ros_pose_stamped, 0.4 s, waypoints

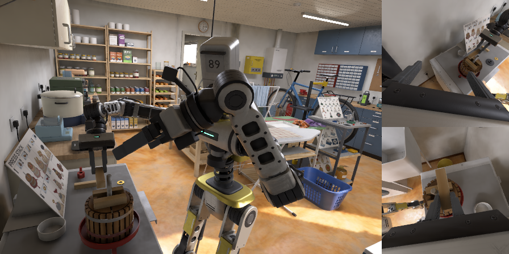R 531 -74 234, 16 56 -81, 96 -27 0, 24. L 561 251 431, 49 -64 -59, -85 -49 -18, 110. Base. Camera 766 631 601, -64 -72 -28, -76 65 7
right_pose: {position: {x: 0.5314, y: -0.0743, z: 0.2337}, orientation: {x: -0.758, y: -0.576, z: -0.244, w: 0.184}}
right_gripper: {position: 0.0238}
left_pose: {position: {x: 0.5608, y: 0.2509, z: 0.4311}, orientation: {x: 0.753, y: -0.479, z: 0.424, w: 0.153}}
left_gripper: {position: 0.1100}
base: {forward: 0.0000, left: 0.0000, turn_left: 0.000}

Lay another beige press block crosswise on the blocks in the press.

right_pose: {position: {x: 0.5309, y: -0.0745, z: 0.1849}, orientation: {x: -0.760, y: -0.573, z: -0.245, w: 0.183}}
right_gripper: {position: 0.0148}
left_pose: {position: {x: 0.5608, y: 0.2508, z: 0.4311}, orientation: {x: 0.753, y: -0.479, z: 0.424, w: 0.153}}
